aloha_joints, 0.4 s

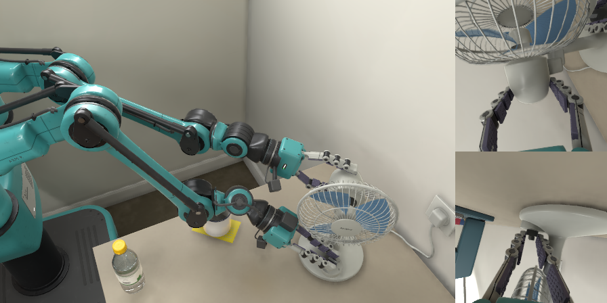R joints 18 70 148 -47 36 53, 770 -537 703, 64 -66 -40, 72 69 0, 23. L joints -37 82 106 5 13 87, 834 -443 860, 76 -61 -23, -20 12 -97, 76. Torso joints 16. Camera 377 -906 1590, 25 64 -73, 93 -37 -1
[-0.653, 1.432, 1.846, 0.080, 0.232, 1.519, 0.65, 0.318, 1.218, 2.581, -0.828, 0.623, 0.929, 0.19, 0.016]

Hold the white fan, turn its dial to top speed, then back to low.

[-0.654, 1.435, 1.836, 0.079, 0.240, 1.520, 0.58, 0.319, 1.220, 2.580, -0.819, 0.619, 0.925, 0.00, 0.016]
